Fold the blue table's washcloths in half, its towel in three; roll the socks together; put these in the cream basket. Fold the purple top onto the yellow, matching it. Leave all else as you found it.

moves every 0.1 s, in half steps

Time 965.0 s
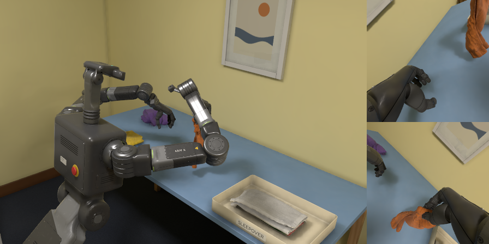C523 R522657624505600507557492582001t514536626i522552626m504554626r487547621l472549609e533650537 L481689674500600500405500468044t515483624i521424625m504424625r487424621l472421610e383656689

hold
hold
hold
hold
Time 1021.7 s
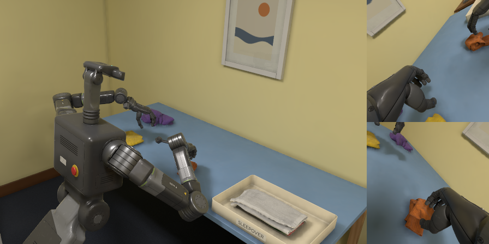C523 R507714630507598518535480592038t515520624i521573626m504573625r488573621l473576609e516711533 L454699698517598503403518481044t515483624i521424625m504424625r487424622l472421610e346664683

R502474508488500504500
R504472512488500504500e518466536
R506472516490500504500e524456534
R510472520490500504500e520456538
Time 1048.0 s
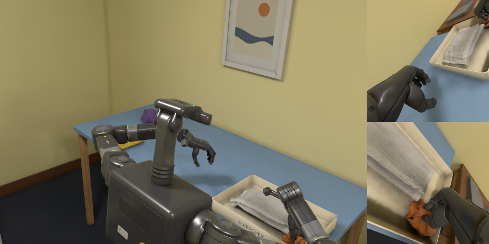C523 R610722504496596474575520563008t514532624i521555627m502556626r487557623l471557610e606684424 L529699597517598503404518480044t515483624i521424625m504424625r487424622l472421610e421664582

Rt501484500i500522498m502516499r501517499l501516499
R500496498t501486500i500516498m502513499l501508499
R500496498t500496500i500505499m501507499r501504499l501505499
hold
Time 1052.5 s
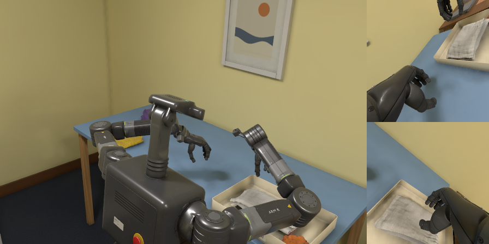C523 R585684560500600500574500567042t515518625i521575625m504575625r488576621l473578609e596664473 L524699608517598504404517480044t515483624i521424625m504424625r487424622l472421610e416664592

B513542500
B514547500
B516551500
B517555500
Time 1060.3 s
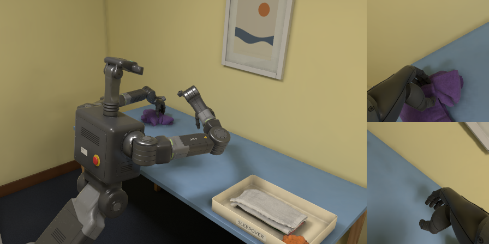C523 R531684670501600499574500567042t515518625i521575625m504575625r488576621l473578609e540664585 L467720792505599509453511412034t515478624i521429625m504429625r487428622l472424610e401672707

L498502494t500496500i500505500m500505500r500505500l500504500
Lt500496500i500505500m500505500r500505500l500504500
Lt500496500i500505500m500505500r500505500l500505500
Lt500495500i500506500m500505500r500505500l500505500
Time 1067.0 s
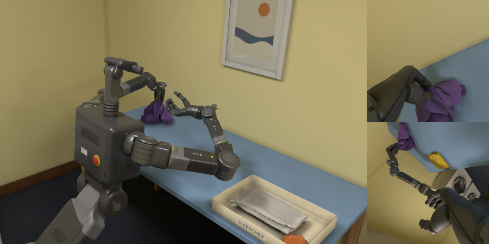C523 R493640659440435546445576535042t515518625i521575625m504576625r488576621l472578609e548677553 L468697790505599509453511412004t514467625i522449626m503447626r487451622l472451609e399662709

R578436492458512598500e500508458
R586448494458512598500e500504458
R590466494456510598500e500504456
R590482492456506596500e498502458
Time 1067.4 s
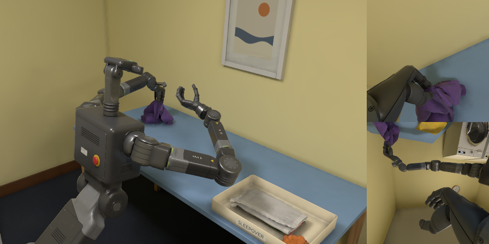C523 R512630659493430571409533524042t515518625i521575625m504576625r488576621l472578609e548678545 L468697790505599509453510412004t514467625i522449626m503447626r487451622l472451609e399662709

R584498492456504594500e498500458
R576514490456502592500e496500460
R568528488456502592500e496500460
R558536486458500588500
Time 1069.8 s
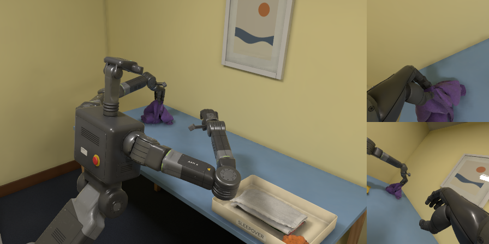C523 R529669642491571570492429570042t515518625i521575625m504576625r488576621l472578609e543673517 L468697790505599509453511412004t514467625i522449626m503447626r487451622l472451609e399662709

L506430486508506494500
R498498498 L508408482510508492500
L508412478510508494500
L510414476510508494500e484472500
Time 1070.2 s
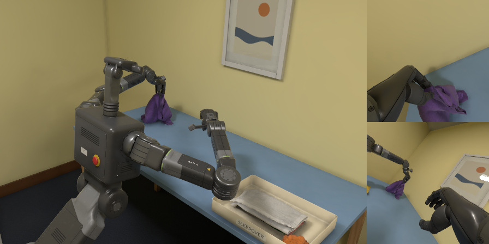C523 R529669642491571570491429570042t515518625i521575625m504576625r488576621l472578609e543673517 L470682787509598515450518415004t514467625i522449626m503447626r487451622l472451609e396658709

L512420474510506494500e486472500
L514422472510506492500
L514424468510508492500
L514426466510508494500
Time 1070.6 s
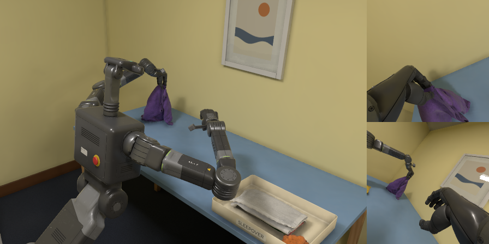C523 R529669643491571570491429570042t515518625i521575625m504576625r488576621l472578609e543673517 L473667782515597521447526419004t514467625i522448626m503447626r487451622l472451609e392653709

L516428464510508494500
L518430464510508492500
L516436462510508492500
L516440462510508494500
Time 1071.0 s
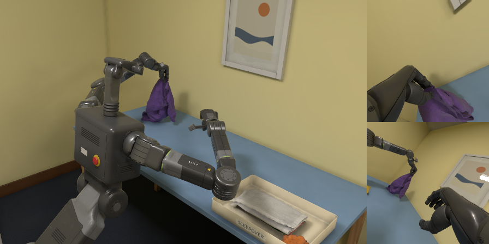C523 R529669643491571570491429570042t515518625i521575625m504576625r488576621l472578609e543673517 L477654775521594527444534424004t515467625i522448626m503447626r487451622l472451609e391650709

L518440460510510494500
L520442456510512492500e494480498
L522444452508514492500e492484496
L522444448508514492500
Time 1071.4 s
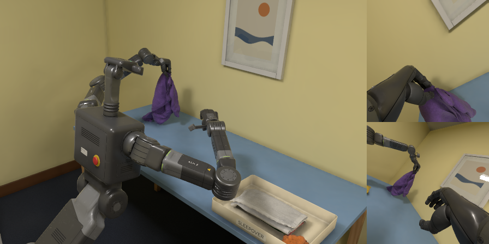C523 R529669643491571570491429570042t515518625i521575625m504576625r488576621l472578609e543673517 L481642767527591531440542431004t515467625i522448626m503447626r487451622l472451609e390647708

L524446442506514490500
L526450438508514490500
L528450436508514492500
L528452432508514492500
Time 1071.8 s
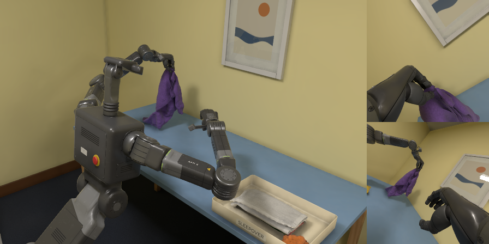C523 R529669643491571570491429570042t515518625i521575625m504576625r488576621l472578609e543673517 L487632756536587533437549440004t515467625i522448626m503447626r487452622l472451609e390645708

L528456430506516492500
L526460428508516492500
L524464430508514492500e502488498
L524468430508514492500
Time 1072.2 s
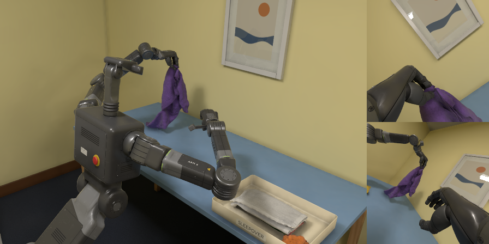C523 R529669643491571570491429570042t515518625i521575625m504576625r488576621l472578609e543673517 L493624742544583534434555449004t515466625i522448626m503447626r487452622l472451609e392643708

L522472432506514492500
L520474430506514492500
L518476430504512492500
L518478428504512492500
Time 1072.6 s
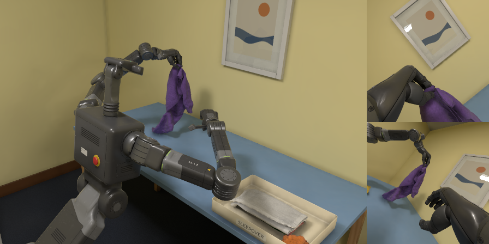C523 R529669642491571570491429570042t515518625i521575625m504576625r488576621l472578609e543673517 L498619728551579532433561458004t515466625i522448626m503447626r487452622l472451609e393642707

L516478426504512492500
L514480424504512492500
L512482424504512492500
R498498498 L512484422504512492500e508492498
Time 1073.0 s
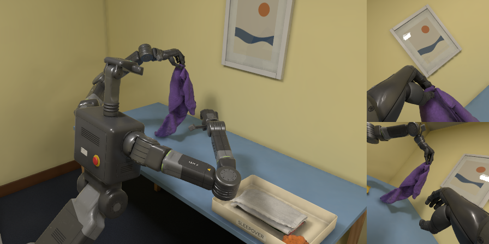C523 R529669642491571570491429570042t515518625i521575625m504576625r488576621l472578609e543673517 L502616713558576530433565465004t515466625i522448626m503447626r487452622l472451609e395642707

L512488420504512492500e508492498
L510490418504512492500
L508494422504512492500
L504494450
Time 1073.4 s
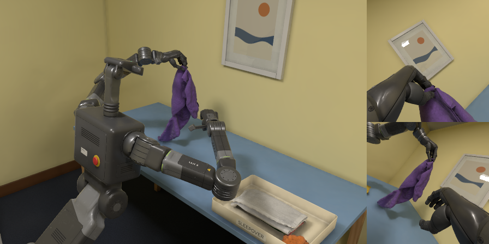C523 R529669642491571570491429570042t515518625i521575625m504576625r488576621l472578609e543674517 L504614698564571527434570472004t516466625i522448626m503447626r487452622l472451609e398640707

L500496478
L498498496
hold
hold
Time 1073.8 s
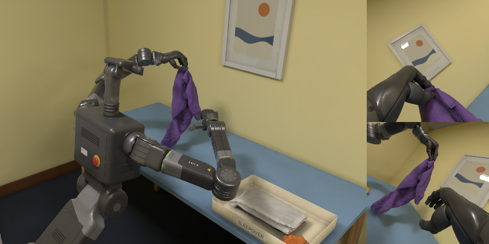C523 R529669642491571570491429570042t515518625i521575625m504576625r488576621l472578609e543674517 L505614695565571527435571473004t516466625i522448626m503447626r487452622l472451609e398640707

hold
hold
L494498502
hold
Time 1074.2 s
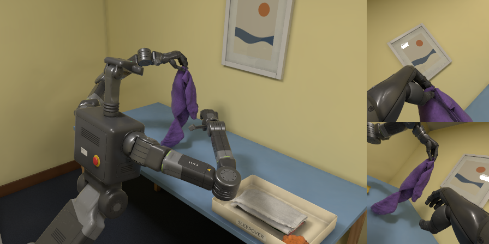C523 R529669642491571570491429570042t515518625i521575625m504576625r488576621l472578609e543674517 L505614695565571527434571473004t516466625i522448626m503447626r487452622l472451609e398640707

hold
hold
hold
hold
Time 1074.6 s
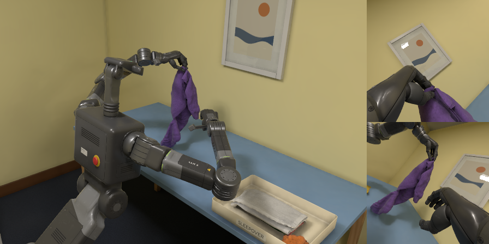C523 R529669642491571570491429570042t515518625i521575625m504576625r488576621l472578609e543674517 L504614695565571527435571473004t516466625i522448626m503447626r487452622l472451609e398641707

hold
hold
hold
hold
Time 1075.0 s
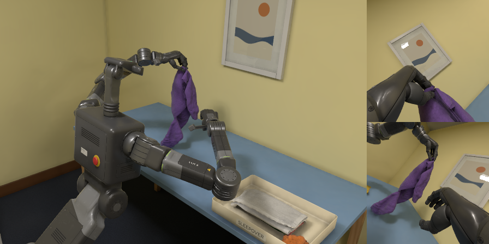C523 R529669642491571570491429570042t515518625i521575625m504576625r488576621l472578609e543674517 L504614695565571527434571473004t516466625i522448626m503447626r487452622l472451609e398641707

hold
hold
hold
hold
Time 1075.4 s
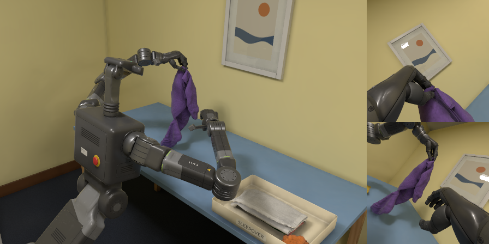C523 R529669642491571570491429570042t515518625i521575625m504576625r488576621l472578609e543674517 L504614695565571527434571473004t516466625i522448626m503447626r487452622l472451609e398641707

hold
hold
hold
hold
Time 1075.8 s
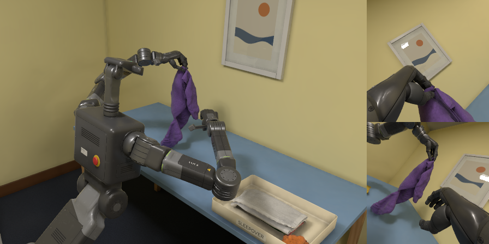C523 R529669642491571570491429570042t515518625i521575625m504576625r488576621l472578609e543674517 L504614695565571527434571473004t516466625i522448626m503447626r487452622l472451609e398641707

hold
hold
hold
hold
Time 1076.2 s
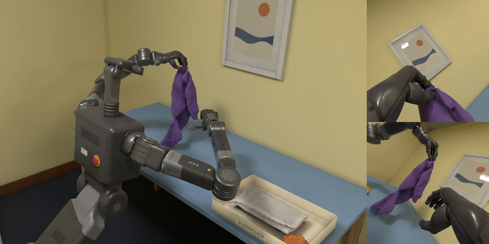C523 R529669642491571570491429570042t515518625i521575625m504576625r488576621l472578609e543674517 L504614695565571527434571473004t516466625i522448626m503447626r487452622l472451609e398641707

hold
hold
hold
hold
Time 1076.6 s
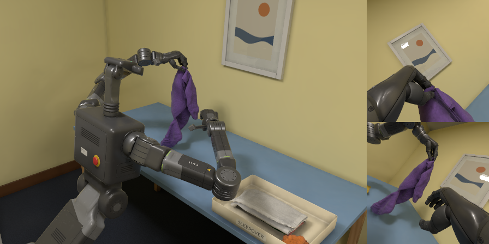C523 R529669642491571570491429570042t515518625i521575625m504576625r488576621l472578609e543674517 L504614695565571527434571473004t516466625i522448626m503447626r487452622l472451609e398641707

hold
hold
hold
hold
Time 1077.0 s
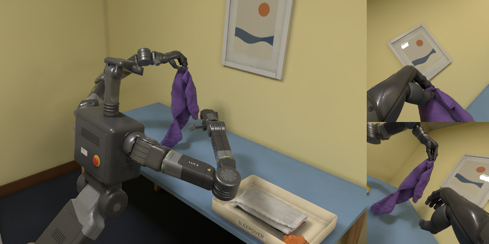C523 R529669642491571570491429570042t515518625i521575625m504576625r488576621l472578609e543674517 L504614695565571527434571473004t516466625i522448626m503447626r487452622l472451609e398641707

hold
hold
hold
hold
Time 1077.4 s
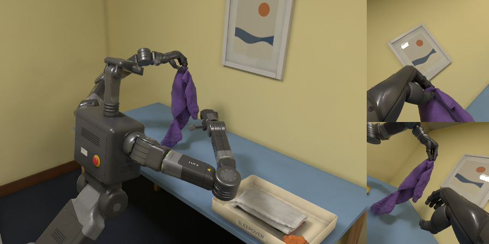C523 R529669642491571570491429570042t515518625i521575625m504576625r488576621l472578609e543674517 L504614695565571527435571473004t516466625i522448626m503447626r487452622l472451609e398641707

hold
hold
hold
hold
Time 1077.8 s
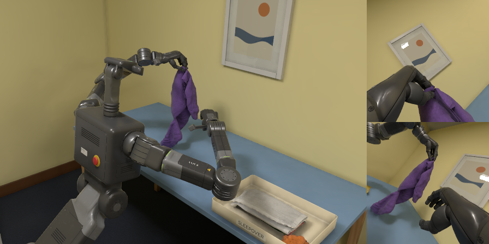C523 R529669642491571570491429570042t515518625i521575625m504576625r488576621l472578609e543674517 L504614695565571527435571473004t516466625i522448626m503447626r487452622l472451609e398641707

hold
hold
R500500502498502510500t500498500i500502500m500502500r500502500l500502500 L496494500502506500500
R502502506496502518500t500493500i500508500m500507500r500508500l500508500 L496490500502512498500
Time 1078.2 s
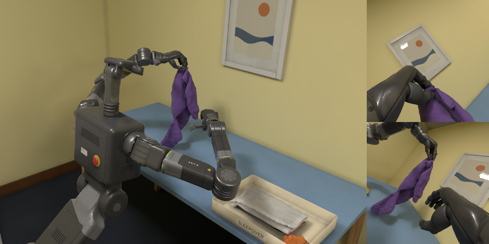C523 R530669643489571570495429571044t515517625i521576625m504577625r488577621l472579609e543674517 L504614695566571526434571475004t516466625i522448626m503447626r487452622l472451609e398641707

R504504508496504524500t500487500i500513500m500512500r500513500l500513500 L494486500500516498500
R504504508496506524500t500487500i500513500m500513500r500513500l500512499 L494486498500516498500
R504506506498506526500 L494486498500516500500
R502506506498504524500 L494486498500516498500
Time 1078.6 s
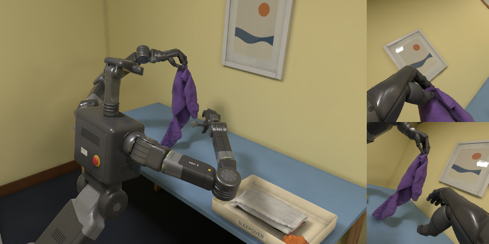C523 R530671644479570569509431572071t515504625i521590625m504590625r488591622l472592608e544675519 L504611695569570518432571482004t516466625i522448626m503447626r487452622l472451609e396642707

R504504506496504524500 L494486498500516498500
R504502508496506524500 L494486500500516498500
R504504508496506524500 L494486500500516500500
R504506506496506524500 L494486498500516498500
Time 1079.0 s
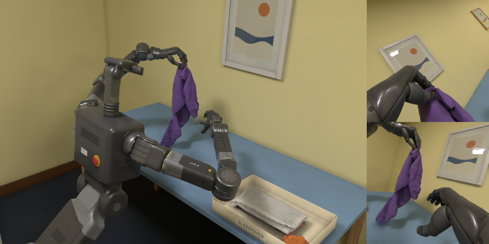C523 R531672646470567568523436573072t515503625i521590625m504591625r488591622l472592608e544676520 L503609695571570510431572490004t516466625i522448626m503447626r487452622l472451609e395643708

R504506506496504526500 L496488498500516498500
R502506506498504524500 L496488498500516498500
R502504506498506524500 L496486498500516500500e500500500
R504504506496506524500 L494486498500516500500e498500500
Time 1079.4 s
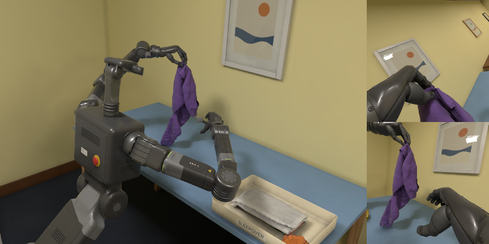C523 R532673647461563568536443574072t515503625i521590625m504591625r488591622l472592608e544678521 L503607694572569502431572497003t516466625i522448626m503447626r487452622l472451609e395644708

R504504506496506524500 L494486498500516498500
R504506506496504524500 L494486498500516498500
R502506508496504524500 L496486498500516498500
R504506508496506524500 L496486498500516498500
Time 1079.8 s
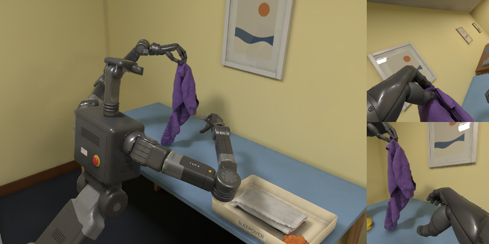C523 R532674649453557567548452574072t515503625i521590625m504591625r488591622l472592608e544679523 L502605694573569494432573505003t516466625i522448626m503447626r487452622l472451609e396644708

R504506506498506524500 L496488498500516500500
R504506506498506524500 L496486498500516500500
R502506506496504524500 L496486498500514498500
R502506506496504524500 L496486498500514498500
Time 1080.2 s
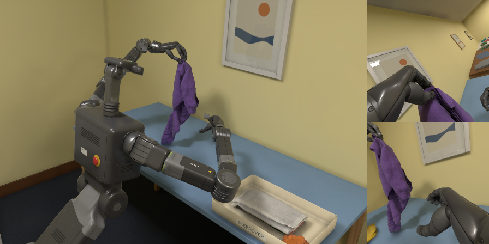C523 R533676650446550568557463573072t515503625i521590625m504591625r488591622l472592608e544680524 L502603693572568487433573512003t517466625i522448626m503448626r487452622l472451609e399645708

R502506506496506526500 L496486500500516498500
R504504506496506526500 L496486498500516498500
R504504506496506524500 L496488498500516498500
R502506506498504524500 L494486498502516500500
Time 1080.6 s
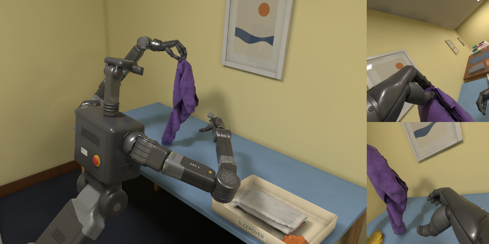C523 R534677652441542569566476571072t515503625i521590625m504591625r488591622l472592608e544682525 L502600693571568479435574519003t517466625i522448626m503448626r487453622l472451609e403645707

R502506506498504524500 L496486498502516500500
R502506506496506524500 L494486496500516498500
R504506506496506524500e502498506 L496488496500516498500
R502506506496506524500 L496486498500516498500
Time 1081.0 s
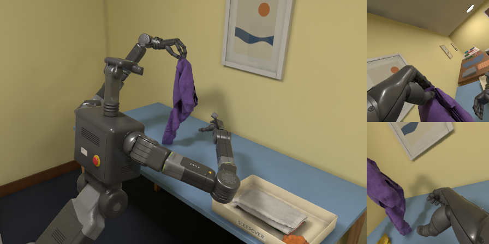C523 R535678653437533570571489569072t515503625i521590625m504591625r488591622l472592608e544683526 L501598693568567471438574527003t517466625i522448626m503448626r487453622l472451609e407645706

R502506506496506524500 L496484498500516498500
R500506506498504522500 L496488498500514500500
R500504504498502516500 L496492498500510500500
hold
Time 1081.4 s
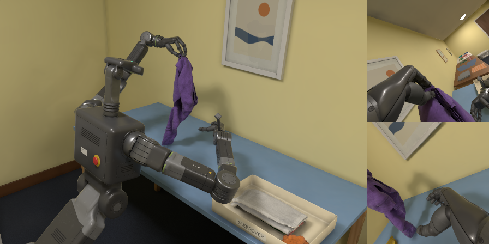C523 R535679655434526571574500568072t515503625i521590625m504591625r488591622l472592608e544684527 L501597692566567465441574532003t517466625i522448626m504448626r487453621l472451609e411643705

hold
hold
hold
hold
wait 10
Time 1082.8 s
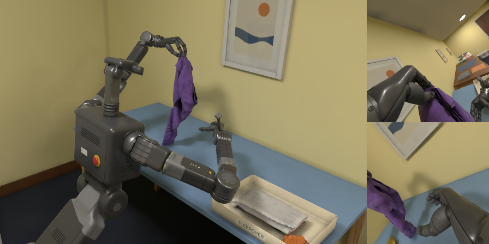C523 R535679655435526571574500568072t515503625i521590625m504591625r488591622l472592608e544684527 L501597692566567465441574532003t517466625i522448626m504448626r487453621l472451609e411643705

R500498522506498506500t500504500i500495500m500495500r500495500l500496501
R500498548510494510500
R498500562512490514500t500504500
R494498562514490512500t500505500i500497500m500499500l500499500
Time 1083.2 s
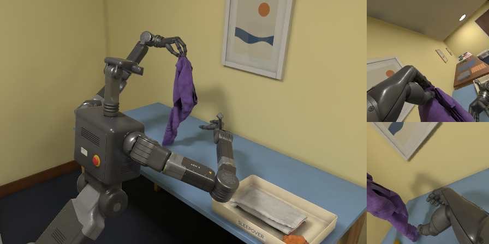C523 R535679662431518570571501571064t515507625i521586625m504586625r488586622l472588609e544688535 L501597692566567465441574532003t517466625i522448626m504448626r487453621l472451609e411643705

R490498556514492512500t500501500i500500501m500499500
R486496552514492514500
R482496548512492514500t500499500i500501500
R476496546512492514500
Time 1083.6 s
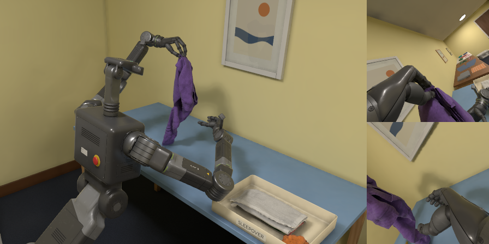C523 R533678673425505566566500575062t515508625i521586626m504585625r488586622l472588609e541697548 L501597692566567465441574532003t517466625i522448626m504448626r487453621l472451609e411643705

R470494544510494510500
R464492540508494508500
R462490538506496506500
R462490538506498506500
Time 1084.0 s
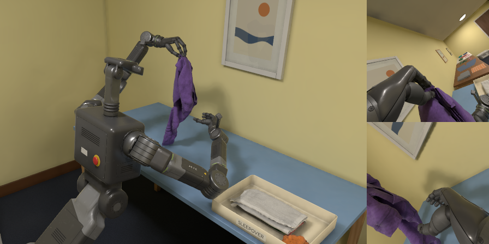C523 R526677682422497563563500578062t515508625i521586625m504585625r488586622l472588609e537702558 L501597692566567465441574532003t517466625i522448626m504448626r487453621l472451609e411643705

R462490540506498506500e488504544
R464490538506498506500e488502542
R476490524504498504500
R490494508
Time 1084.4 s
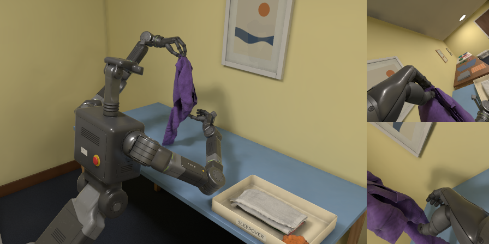C523 R520675689421491561562499579062t515508625i521586625m504585625r488586622l472588609e535702565 L501597692566567465441574532003t517466625i522448626m504448626r487453621l472451609e411643705

hold
hold
hold
hold
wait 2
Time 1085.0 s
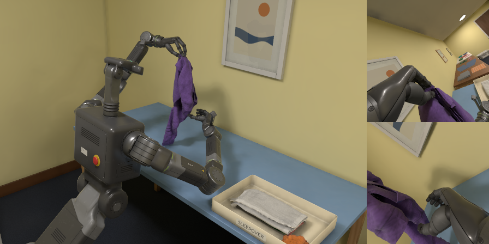C523 R520675689421491561561500579062t515508625i521586625m504585625r488586622l472588609e535702566 L501597692566567465441574532003t517466625i522448626m504448626r487453621l472451609e411643705

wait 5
R486494508
R474492518
R468488526
R468490526
